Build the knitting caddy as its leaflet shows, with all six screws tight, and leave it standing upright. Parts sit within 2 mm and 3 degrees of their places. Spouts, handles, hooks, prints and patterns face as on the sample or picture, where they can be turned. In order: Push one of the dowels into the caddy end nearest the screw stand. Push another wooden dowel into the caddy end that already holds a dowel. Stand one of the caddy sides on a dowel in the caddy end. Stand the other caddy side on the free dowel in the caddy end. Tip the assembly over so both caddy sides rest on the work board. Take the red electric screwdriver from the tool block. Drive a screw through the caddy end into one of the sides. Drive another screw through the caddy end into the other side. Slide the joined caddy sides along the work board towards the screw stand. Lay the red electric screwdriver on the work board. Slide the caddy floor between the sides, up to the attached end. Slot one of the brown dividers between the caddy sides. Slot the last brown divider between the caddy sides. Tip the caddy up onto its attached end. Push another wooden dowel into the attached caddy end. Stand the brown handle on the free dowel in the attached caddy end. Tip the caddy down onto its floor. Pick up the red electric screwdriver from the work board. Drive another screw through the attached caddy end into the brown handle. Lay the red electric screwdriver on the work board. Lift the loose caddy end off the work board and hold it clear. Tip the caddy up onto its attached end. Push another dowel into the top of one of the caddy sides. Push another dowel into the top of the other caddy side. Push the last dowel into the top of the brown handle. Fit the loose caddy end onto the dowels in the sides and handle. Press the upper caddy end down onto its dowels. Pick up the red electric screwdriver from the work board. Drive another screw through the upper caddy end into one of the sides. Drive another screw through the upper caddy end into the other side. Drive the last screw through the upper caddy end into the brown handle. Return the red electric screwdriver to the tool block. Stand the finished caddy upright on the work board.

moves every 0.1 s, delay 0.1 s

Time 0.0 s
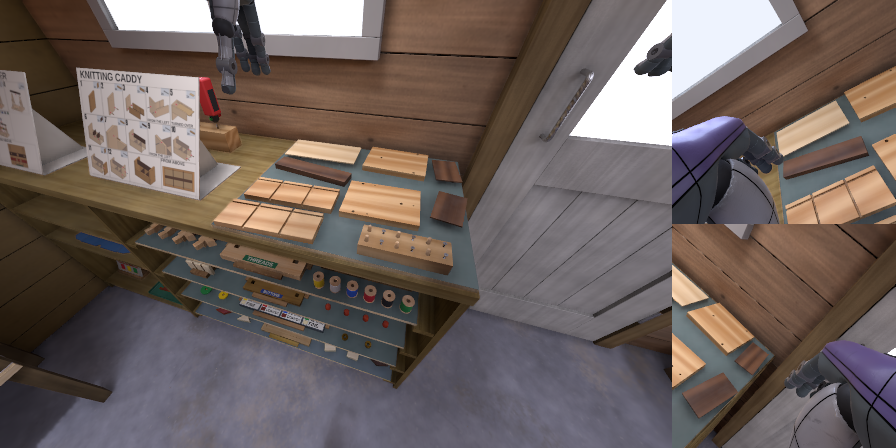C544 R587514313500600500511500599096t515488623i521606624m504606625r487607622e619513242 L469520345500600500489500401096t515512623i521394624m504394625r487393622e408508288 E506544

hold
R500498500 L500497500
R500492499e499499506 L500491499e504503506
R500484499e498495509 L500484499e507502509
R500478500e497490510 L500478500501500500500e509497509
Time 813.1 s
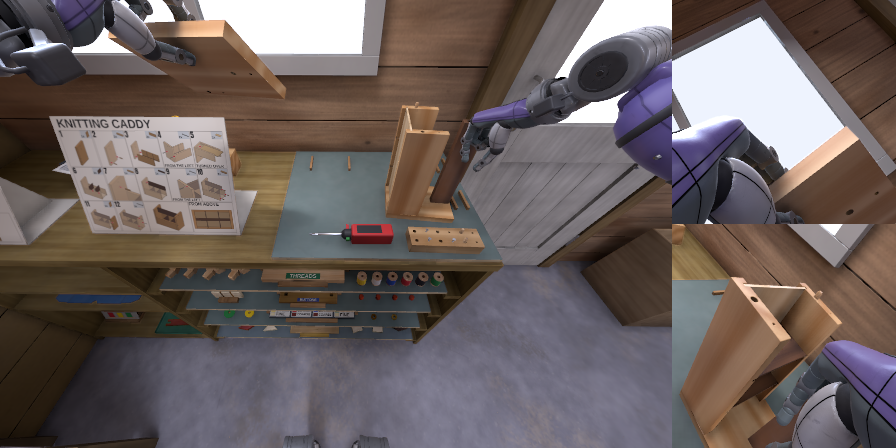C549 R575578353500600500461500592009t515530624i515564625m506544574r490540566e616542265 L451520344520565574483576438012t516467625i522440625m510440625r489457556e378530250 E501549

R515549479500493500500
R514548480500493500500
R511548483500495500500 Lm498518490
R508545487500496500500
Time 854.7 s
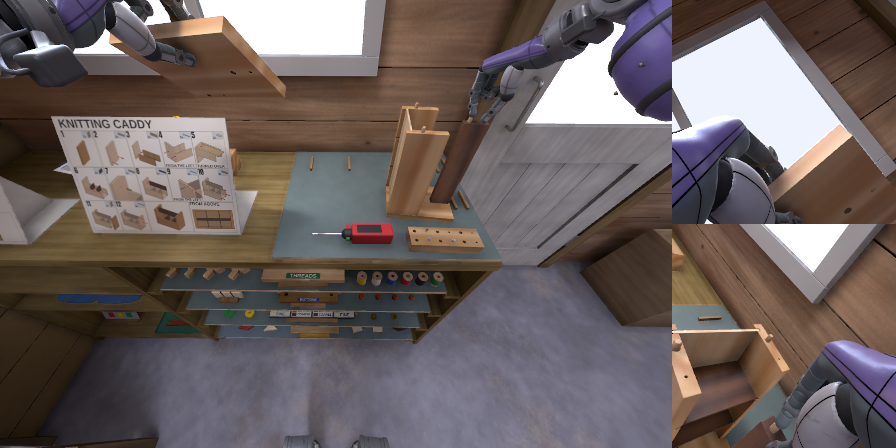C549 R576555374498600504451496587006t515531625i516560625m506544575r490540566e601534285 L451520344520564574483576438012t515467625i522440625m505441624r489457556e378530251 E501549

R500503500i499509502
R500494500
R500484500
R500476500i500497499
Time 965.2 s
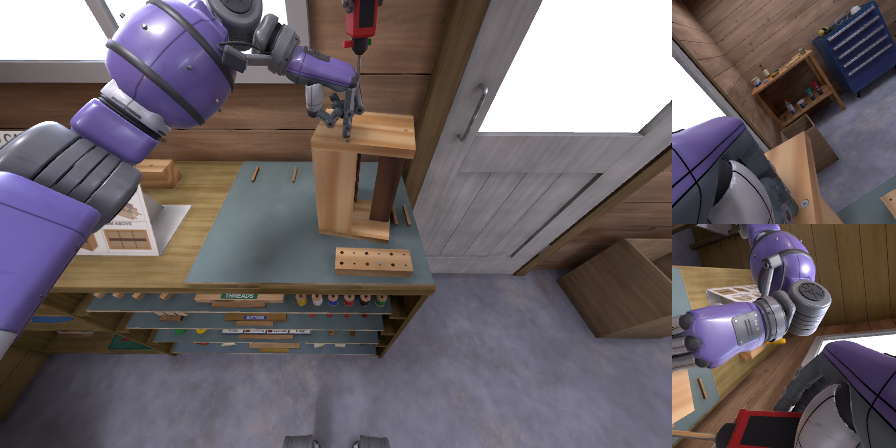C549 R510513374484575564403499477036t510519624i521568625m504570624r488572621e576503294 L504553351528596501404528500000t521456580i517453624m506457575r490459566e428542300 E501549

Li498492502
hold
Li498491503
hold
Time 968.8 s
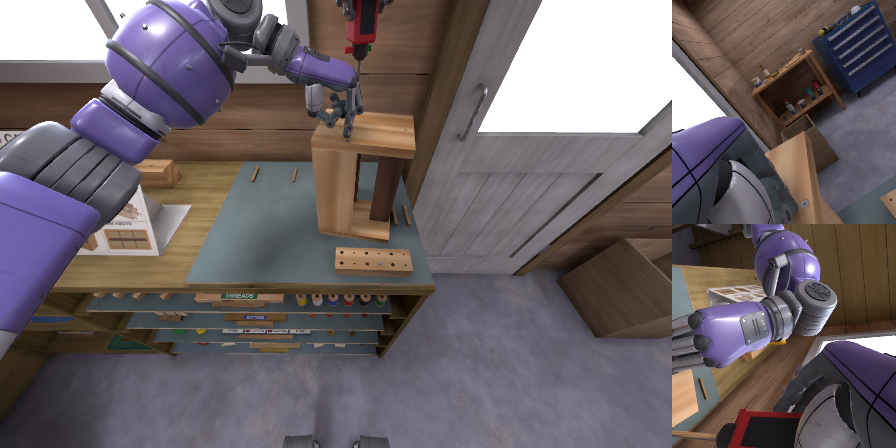C549 R511514374483574565403498476036t509518624i522568624m504570624r488572621e577504294 L504553351528596501404528500000t521456580i517453624m506457575r490459566e428543301 E501549

Li500499500
Li499497500
hold
hold
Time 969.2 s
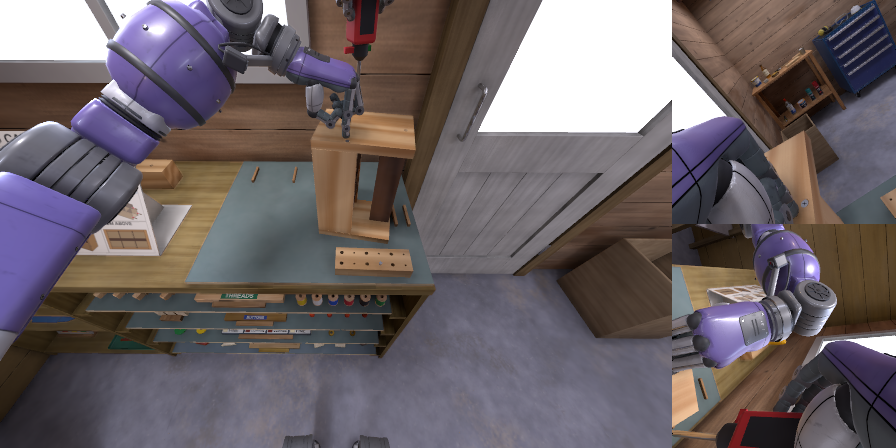C549 R511514374483574565403498476036t509518624i522568624m504570624r488572621e577504294 L504553351528596501404528500000t521456580i518454624m506457575r490459566e428543301 E501549

Li499496501
hold
hold
hold
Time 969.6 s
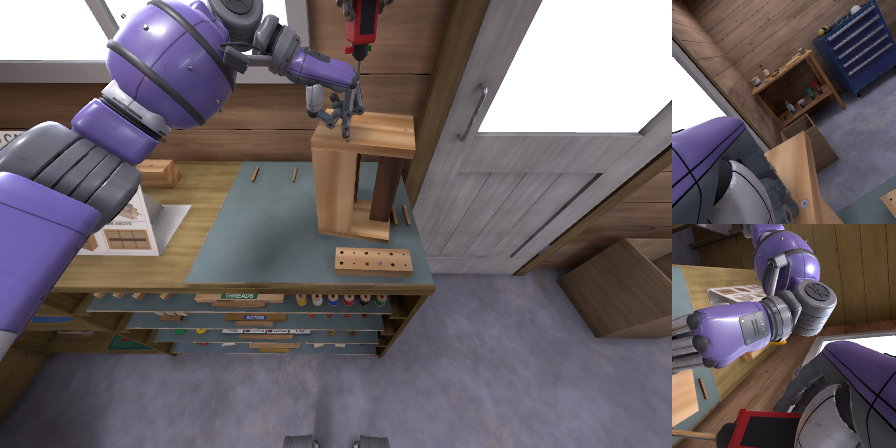C549 R511514374483574564403498476036t509518624i522568624m504570624r488572621e577504294 L504553351528596501404528500000t521456580i518454624m506457575r490459566e428543301 E501549

hold
Li499495501
hold
Rt508539488
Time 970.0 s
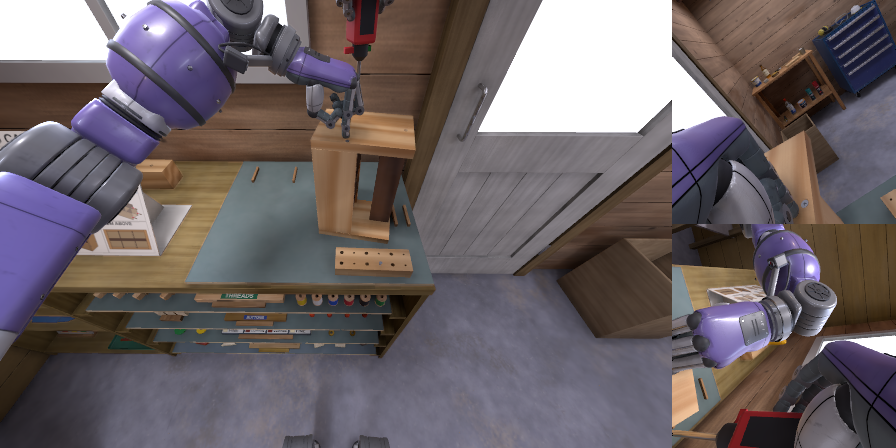C549 R511514374483574564403498476036t509518624i522568624m504570624r488572621e577504294 L504553351528596501404528500000t521456580i518454624m506457575r490459566e428543301 E501549

hold
hold
hold
Li499495502
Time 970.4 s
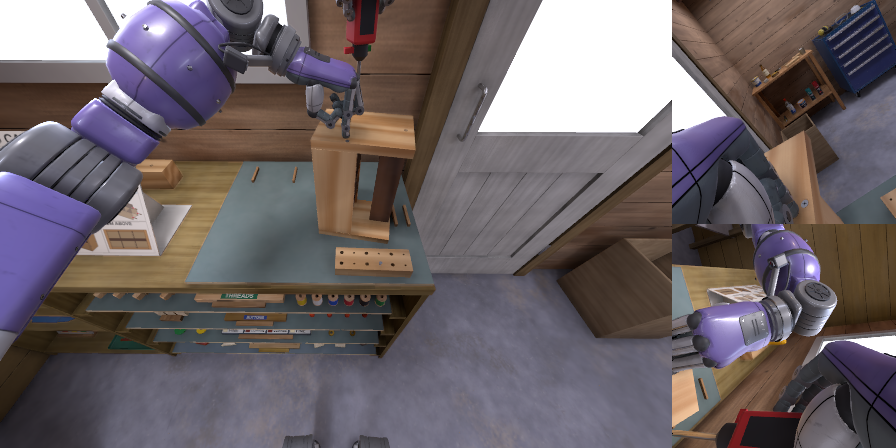C549 R511514374483574564403498476036t509518624i522568624m504570624r488572621e577504294 L504553351528596501404528500000t521456580i518454624m506457575r490459566e428543301 E501549

hold
Li499494502
hold
Li499494502
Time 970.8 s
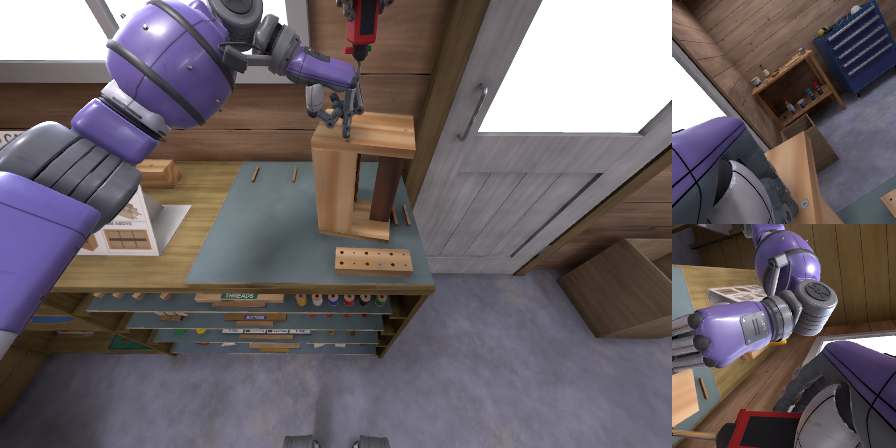C549 R511514374483574565403498476036t510518624i522568624m504570624r488572621e577504294 L504553351528596501404528500000t521456580i517453624m506457575r490459566e428543301 E501549

hold
R502506503
R502507503
R503508504 Li499494502
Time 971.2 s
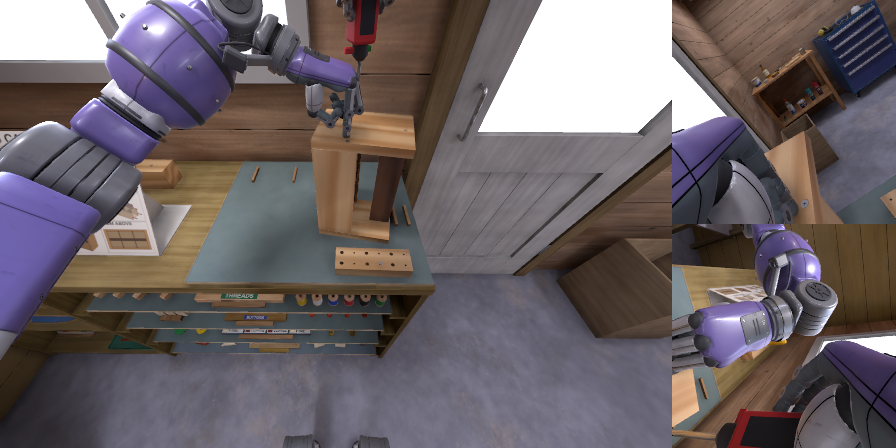C549 R511514374483574565403498476036t510518624i522568624m504570624r488572621e577504294 L504553351528596501404528500000t521456580i517453624m506457575r490459566e428543301 E501549

R503509504
R503510504
R503511504
R503511504 Li499494502
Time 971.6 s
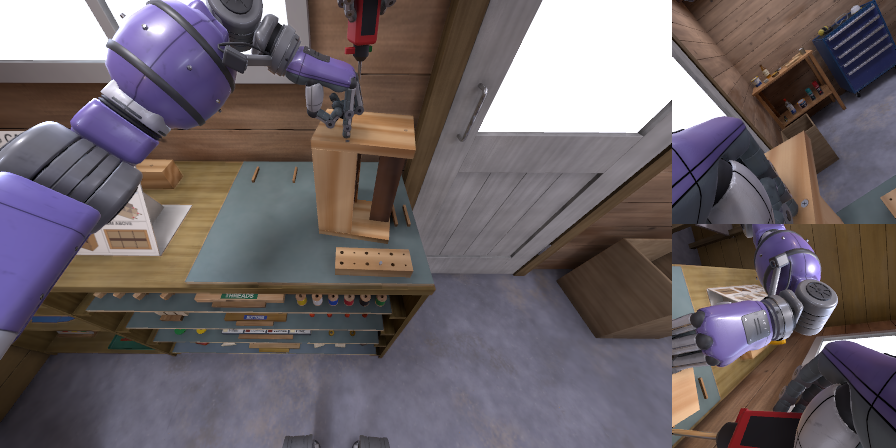C549 R512515374483574565403498476036t509518624i522567624m504570623r488572621e578505294 L504553351528596501404528500000t521456580i517453624m506457575r490459566e428543301 E501549

hold
R502511505t509540487 Li499493502
R502512505
hold
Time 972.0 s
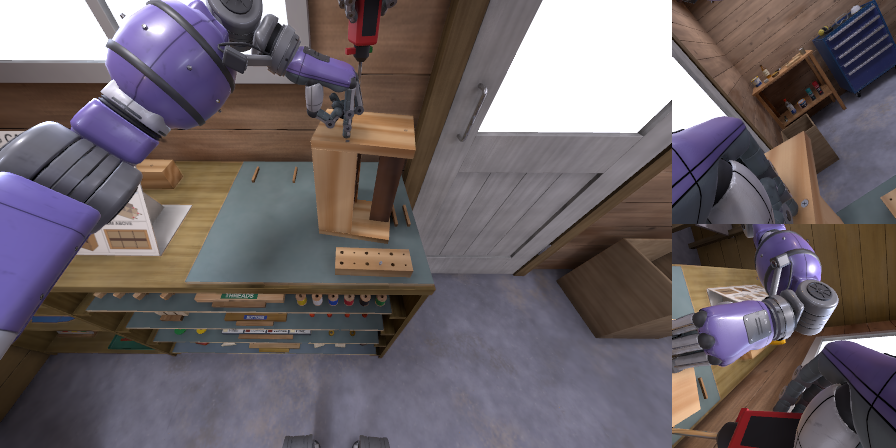C549 R512515374482574565403498476036t510518624i522567624m504570623r488572621e578505294 L504553351528596501404528500000t521456580i517452624m506457575r490459566e428543301 E501549

Li499494502
hold
hold
R502512504
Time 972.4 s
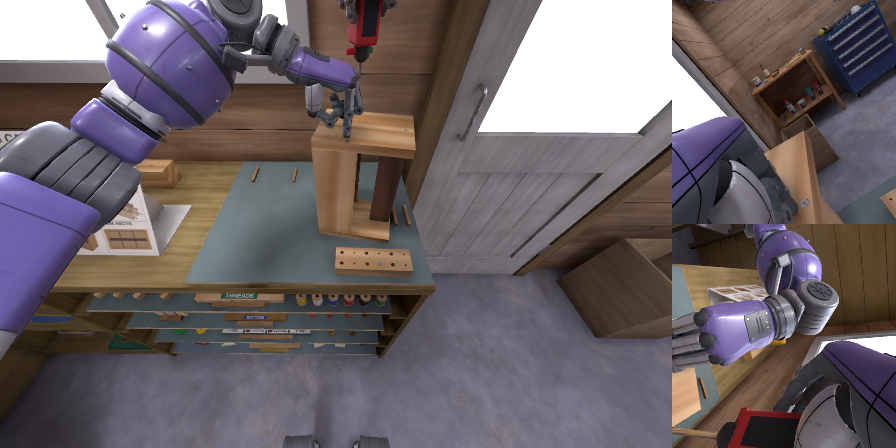C549 R512515374482574565403498476036t510518624i522567624m504570623r488572621e579505294 L504553351528596501404528500000t521456580i517452624m506457575r490459566e428543301 E501549

hold
R502512505
hold
R501512505
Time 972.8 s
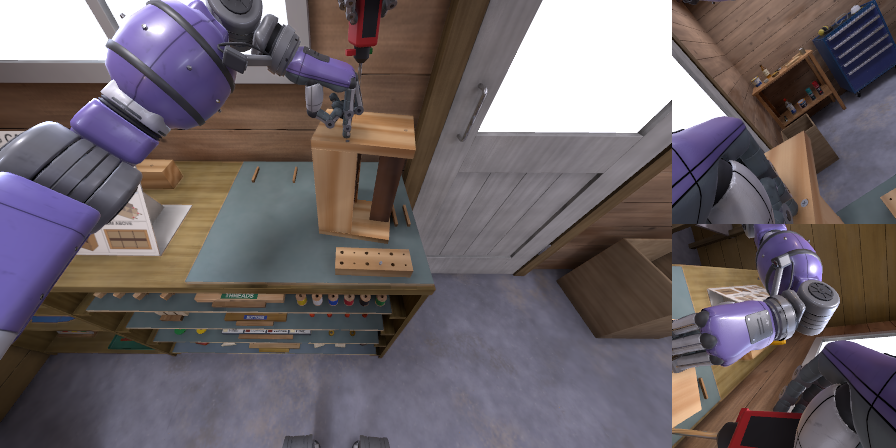C549 R512515374482574565403498476036t509518624i522567624m504570623r488572621e579505294 L504553351528596501404528500000t521456580i517452624m506457575r490459566e428543301 E501549

hold
R502512505
R502512505
hold
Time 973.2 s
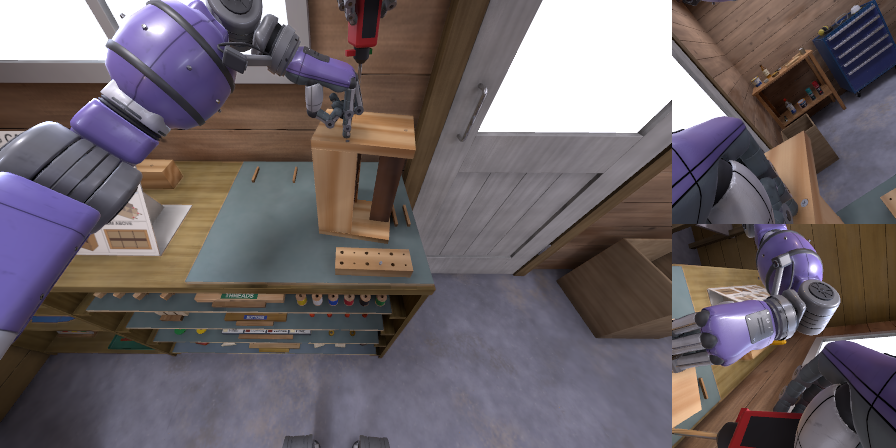C549 R512516374482574565403498476035t509518624i522567624m504570623r488572621e579505294 L504553351528596501404528500000t521456580i517452624m506457575r490459566e428543301 E501549

R502512505
hold
R502512504 Li499493502
hold
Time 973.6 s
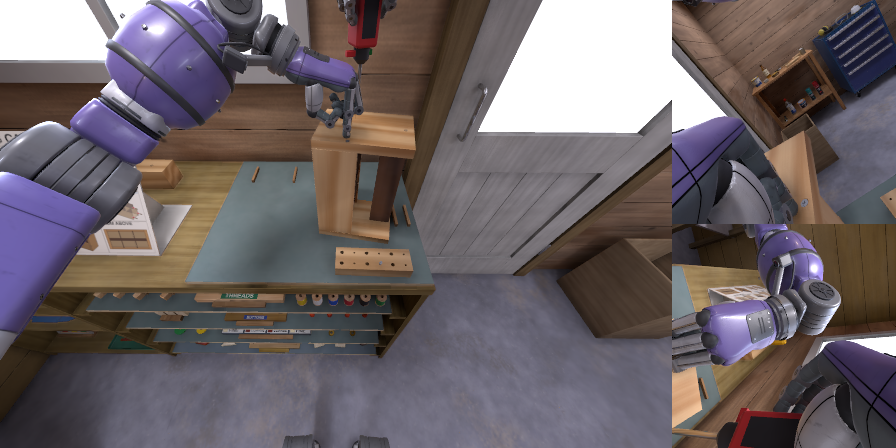C549 R512516374482574565403498476035t509518624i522567624m504570623r488572621e579505294 L504553351528596501404528500000t521456580i517452625m506457575r490459566e428543301 E501549

R502512505
hold
hold
hold
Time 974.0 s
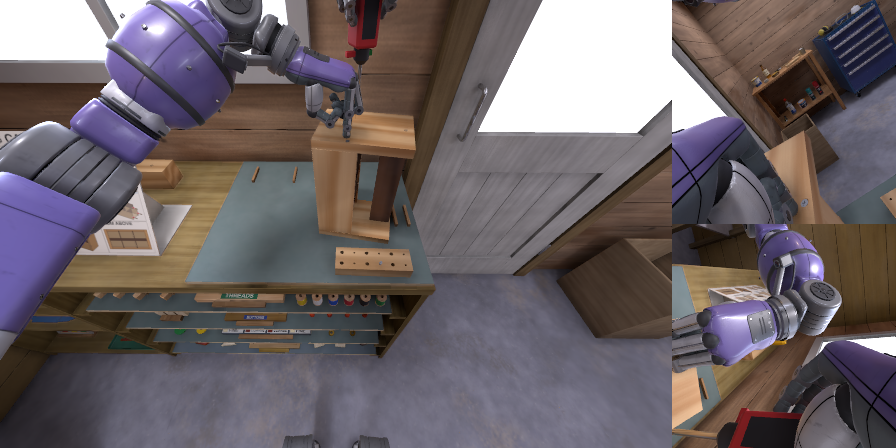C549 R512516374482574565403498476035t509518624i522567624m504570623r488572621e579506294 L504553351528596501404528500000t521456580i517452625m506457575r490459566e428543301 E501549

Rt511540487i498482494m500488496
R502512505
hold
hold
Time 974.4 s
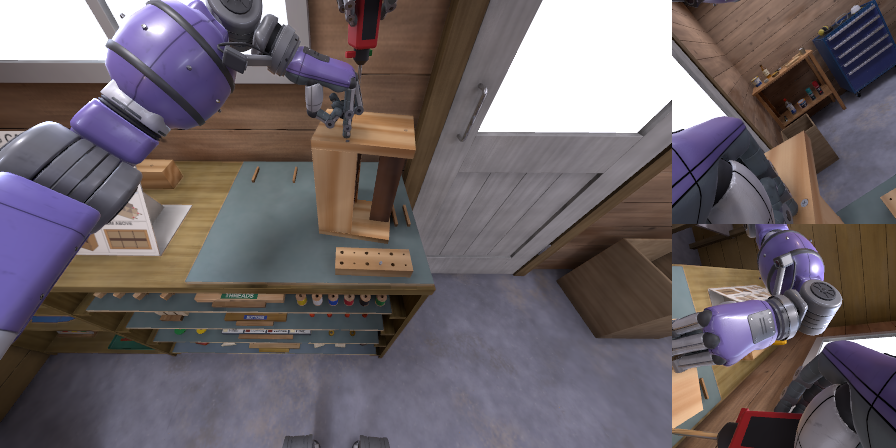C549 R512516374482574565403498476036t509518624i520567624m504570623r488572621e579506294 L504553351528596501404528500000t521456580i517452625m506457575r490459566e428543301 E501549

hold
R502512505
hold
hold
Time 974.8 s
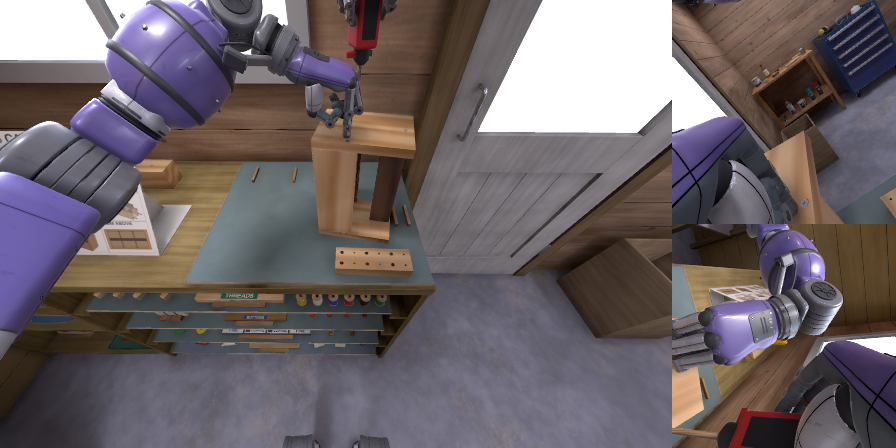C549 R512516374482574565403498476036t509518624i520567624m504570623r488572621e579506294 L504553351528596501404528500000t521456580i517452625m506457575r490459566e428543301 E501549

R501512505
hold
hold
R502513505
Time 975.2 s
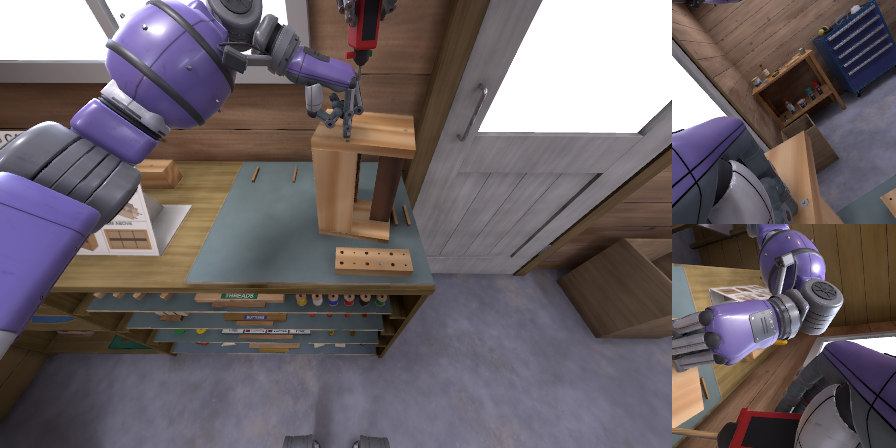C549 R512516374482574565403498476036t509518624i520567624m504570623r488572621e579506294 L504553351528596501404528500000t521456580i517452625m506457575r490459566e428543301 E501549

hold
hold
R502513505t510541486i500483496m501491499
hold
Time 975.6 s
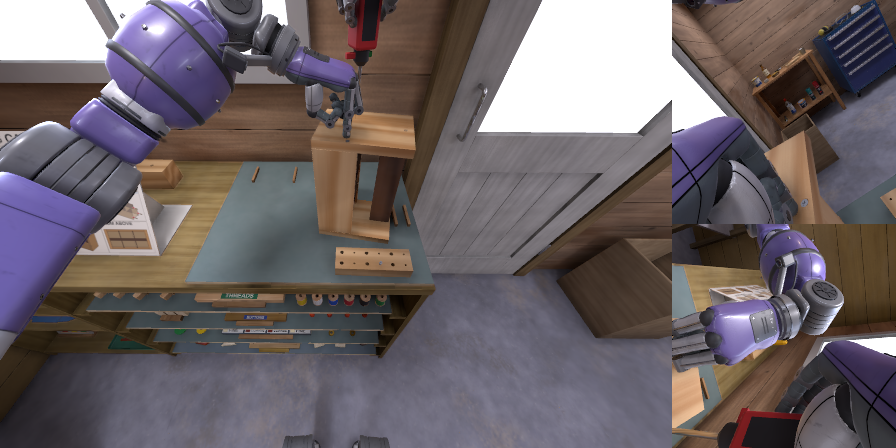C549 R512517374482574565403498476036t509518624i520567624m504570623r488572621e579506294 L504553351528596501404528500000t521456580i517452625m506457575r490459566e428543301 E501549

R502513505
hold
hold
R502514505
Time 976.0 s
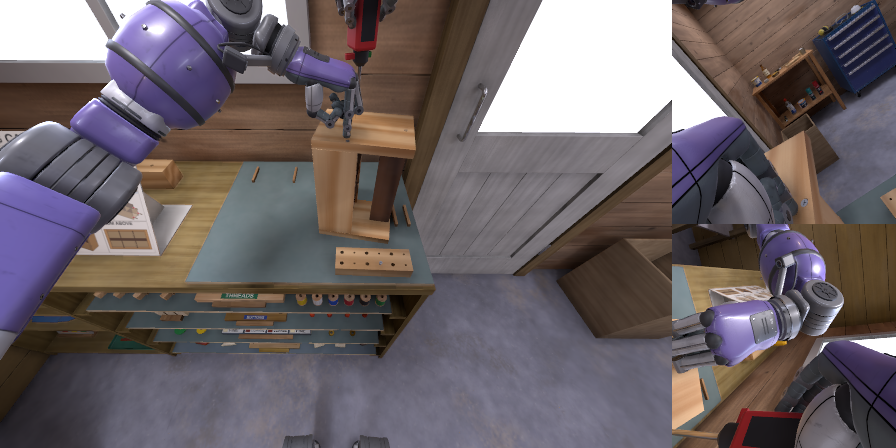C549 R512517374482574565403498475036t508519624i520568625m504571624r487573621e579506294 L504553351528596501404528500000t521456580i517452625m506457575r490459566e428543301 E501549

hold
R503514506
hold
R503514506
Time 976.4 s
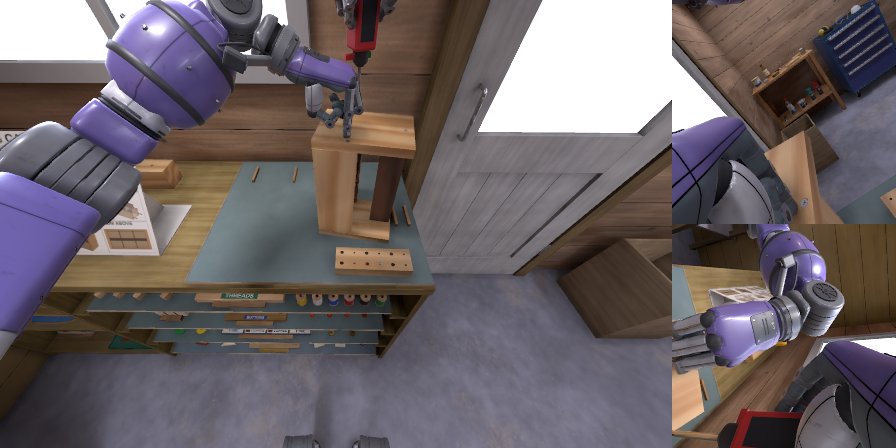C549 R512517374482574565403497475036t508519624i520568625m504571624r487573621e580506294 L504553351528596501404528500000t521456580i517452625m506457575r490459566e428543301 E501549

hold
hold
hold
Li499494501
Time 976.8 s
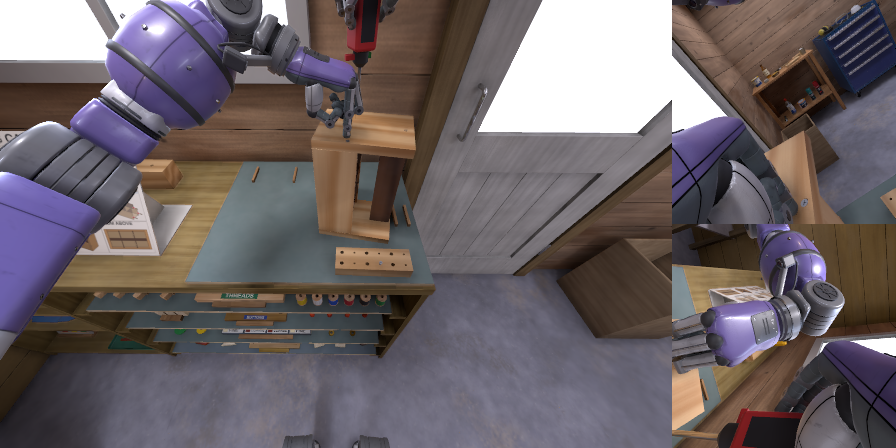C549 R512517374481574565403497475036t508519624i520568625m504571624r487573621e580506294 L504553351528596501404528500000t521456580i517452625m506457575r490459566e428543301 E501549

hold
hold
hold
hold
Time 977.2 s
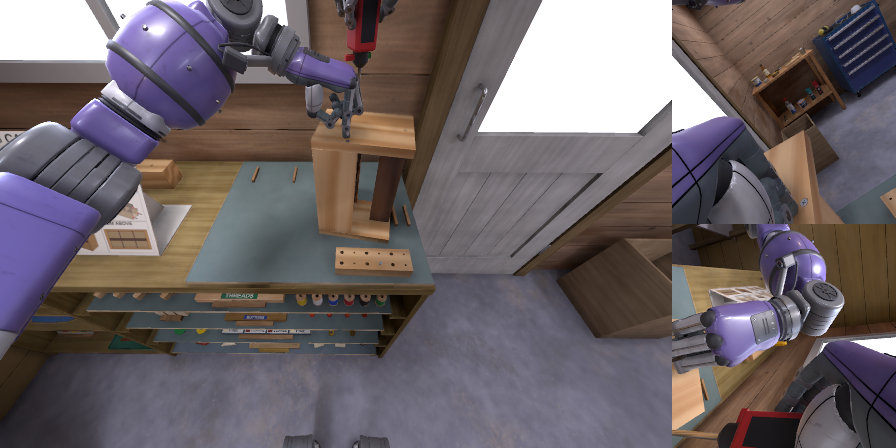C549 R512517374481574565403497475036t508519624i520568625m504571624r487573621e580506294 L504553351528596501404528500000t521456580i517453624m506457575r490459566e428543301 E501549

hold
hold
hold
hold
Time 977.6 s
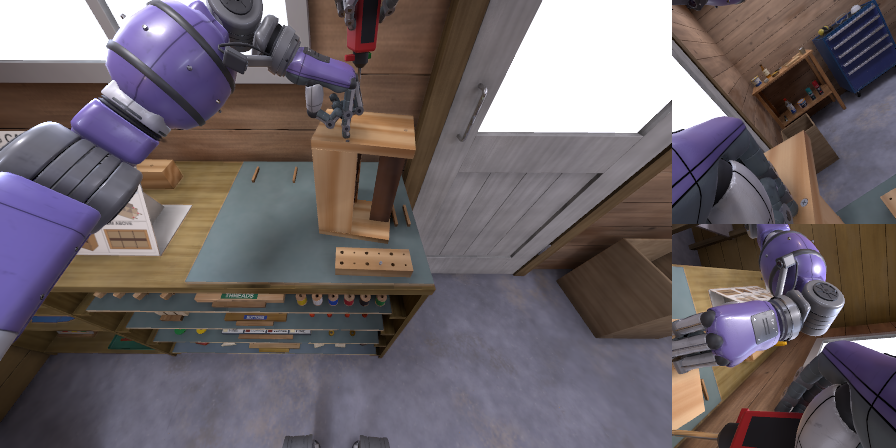C549 R512517374481574565403497475036t508519624i520568625m504571624r487573621e580506294 L504553351528596501404528500000t521456580i517453624m506457575r490459566e428543301 E501549

hold
Li499492502
hold
hold
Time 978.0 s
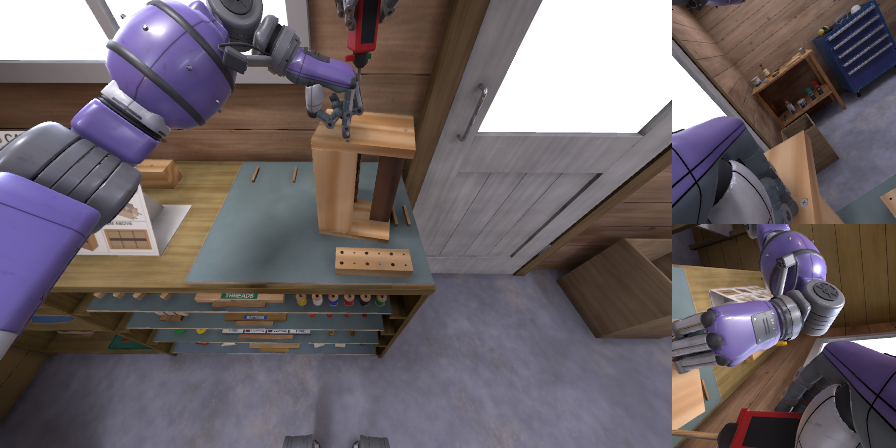C549 R512517374481574565403497475036t508519624i520568625m504571624r487573621e580506294 L504553351528596501404528500000t521456580i517453624m506457575r490459566e428543301 E501549

hold
hold
hold
Li499491502
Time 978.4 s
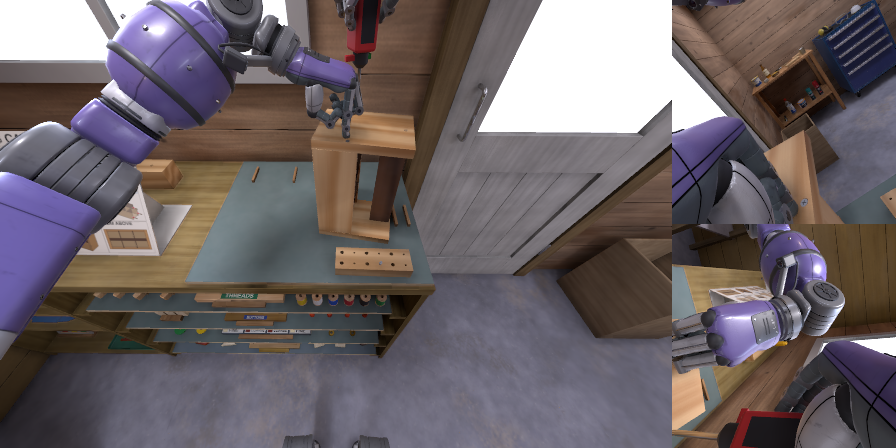C549 R512517374481574565403497475036t508519624i520568625m504571624r487573621e580507294 L504553351528596501404528500000t521456580i517453624m506457575r490459566e428543301 E501549

hold
hold
hold
Li498491503
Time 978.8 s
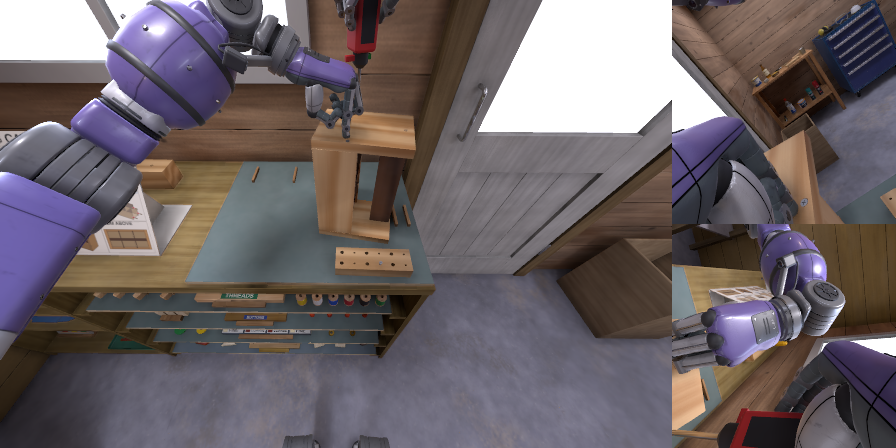C549 R512518374481574565403497475036t508519624i520568625m504571624r487573621e580507294 L504553351528596501404528500000t521456580i517453624m506457575r490459566e428543301 E501549

hold
L503515501i498490503
Li499492502
hold
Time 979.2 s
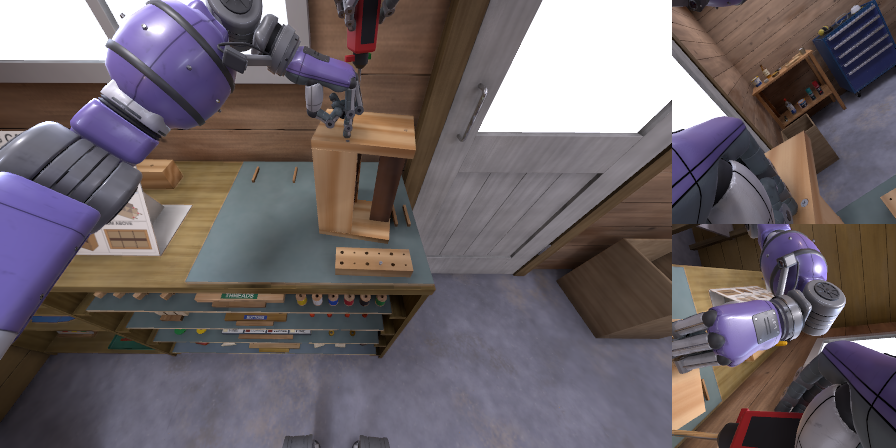C549 R512518374482574565403497475036t508519624i520568625m504571624r487573621e580507294 L504553351528596501404528500000t521456580i517451625m506457575r490459566e428543301 E501549

Li499492502
Li498490503
hold
Li498491502
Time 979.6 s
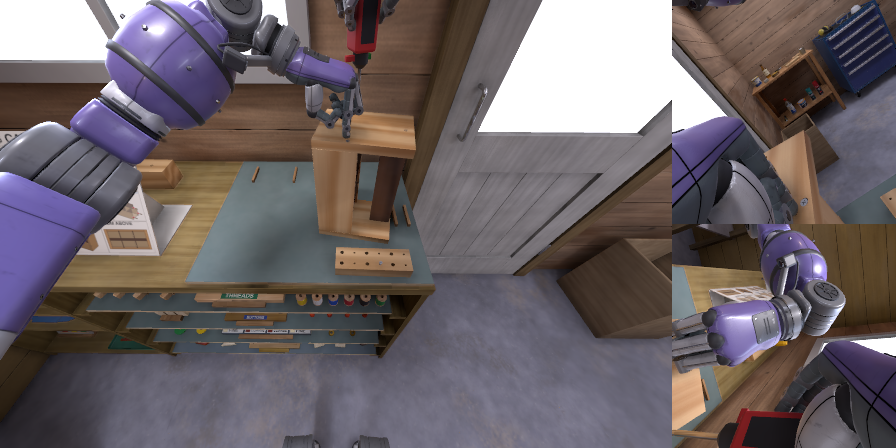C549 R512518374482574565403497475036t508519624i520568625m504571624r487573621e580507294 L504553351528596501404528500000t521456580i517452625m506457575r490459566e428543301 E501549

Li498491502
Li498489503
Li498487503
Li499493502
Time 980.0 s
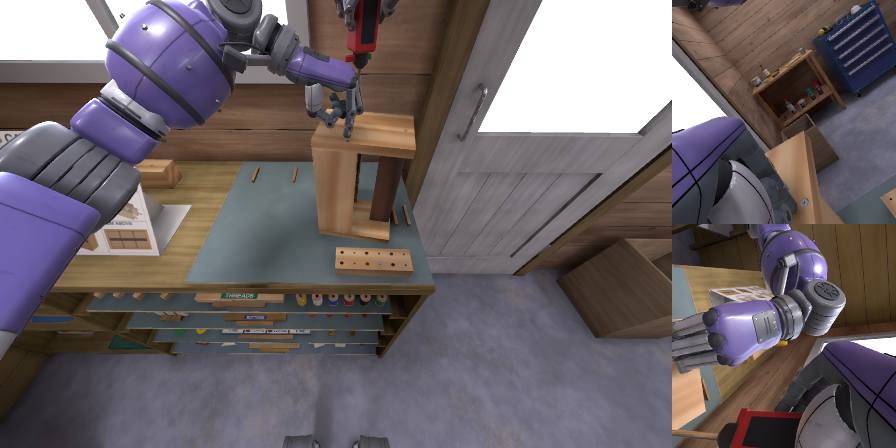C549 R512518374482574565403497475036t508519624i520568625m504571624r487573621e580507294 L504553351528596501404528500000t521456580i517451625m506457575r490459566e428543301 E501549

Li499492502
Li499493502
Li499491502
R503513505 Li499492502
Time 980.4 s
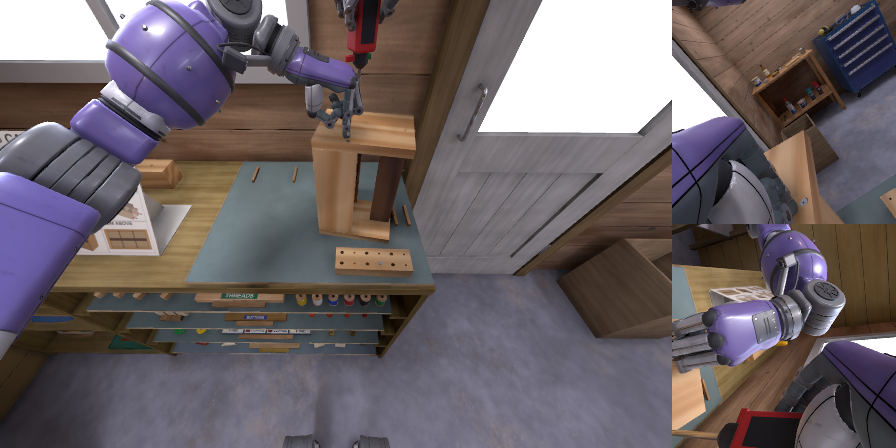C549 R512518374482574565403497475036t508519624i520568625m504571624r488573621e580507294 L504553351528596501404528500000t521456580i517452625m506457575r490459566e428543301 E501549

hold
R503514506 Li499491502
R503515507
R504516507
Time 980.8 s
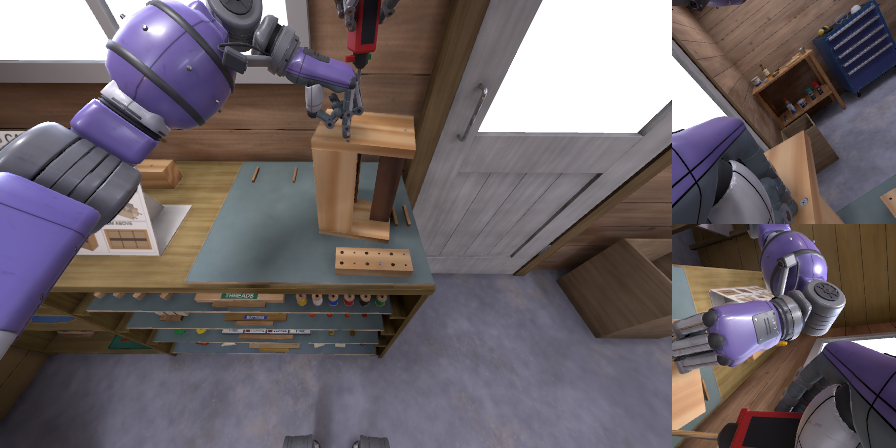C549 R512518374481574565403497475036t508519624i520568625m504571624r487573621e580507294 L504553351528596501404528500000t521456580i517452624m506457575r490459566e428543301 E501549

hold
hold
hold
Rt511540486i500482494r500495499
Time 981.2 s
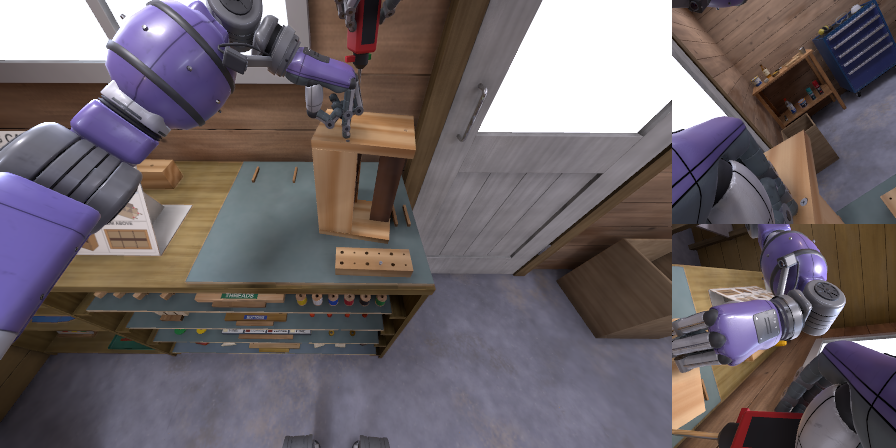C549 R512518374481574565403497475036t507519624i520568625m504571624r487573621e580507294 L504553351528596501404528500000t521456580i517452624m506457575r490459566e428543301 E501549

hold
hold
hold
R503515506
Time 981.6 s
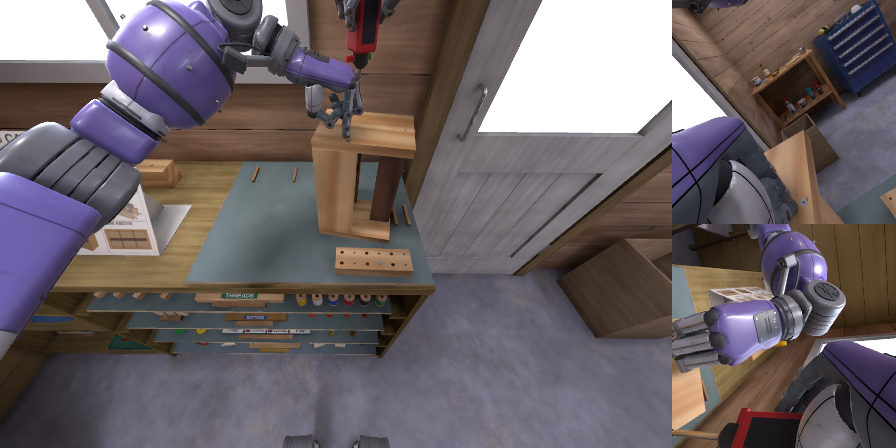C549 R512518374481574565403497475035t506518624i520568624m504571624r487574621e580507294 L504553351528596501404528500000t521456580i517452624m506457575r490459566e428543301 E501549

hold
hold
hold
hold
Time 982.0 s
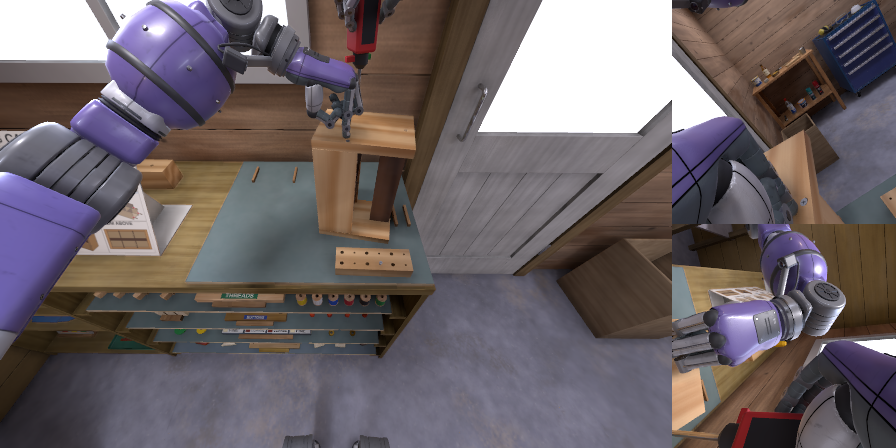C549 R512518374481574565403497475035t506518624i520567624m504571624r487574621e580507294 L504553351528596501404528500000t521456580i517452624m506457575r490459566e428543301 E501549

Li498490503
R504516506
R504517507 Li498489503
R505517507e500502501 Li498490502
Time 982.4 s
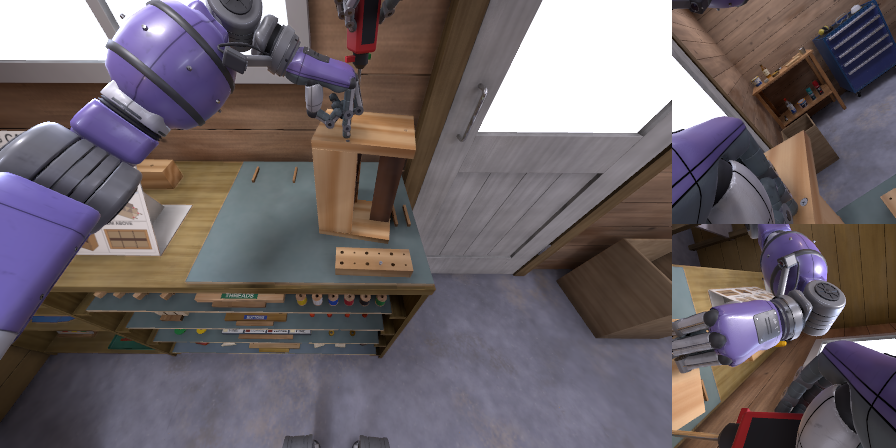C549 R512518374481574565403497475035t506518624i520567624m504571624r487574621e580507294 L504553351528596501404528500000t521456580i517451625m506457575r490459566e428543301 E501549

R505518507e500501501
Re500501501 Li499492502
R504518507
hold
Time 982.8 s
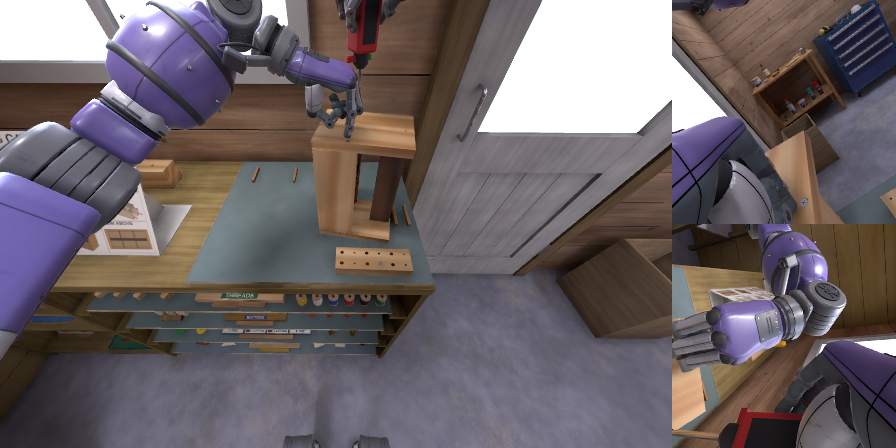C549 R512518374480573565403496474035t505518624i520567624m504571624r487574621e581507294 L504553351528596501404528500000t521456580i517450625m506457575r490459566e428543301 E501549

Li499493502
hold
hold
Li499494502
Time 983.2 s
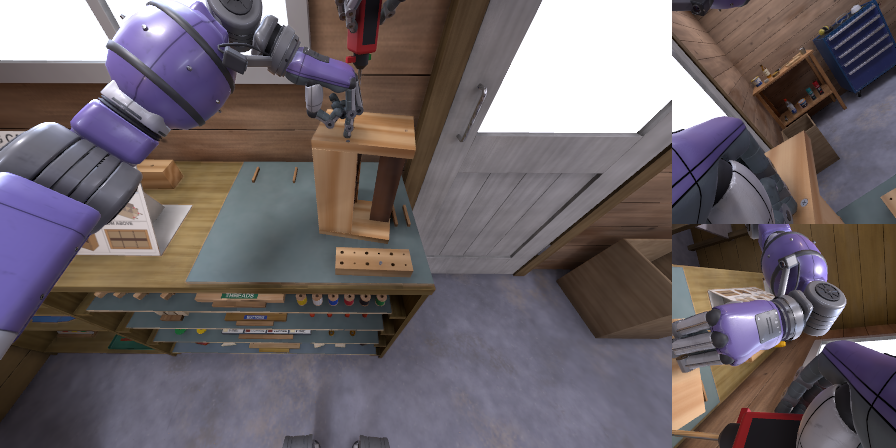C549 R512518374480573565403496474035t505518624i520567624m504571624r487574621e581507294 L504553351528596501404528500000t521456580i517451625m506457575r490459566e428543301 E501549

hold
Li499494502
Li499495502
hold
hold
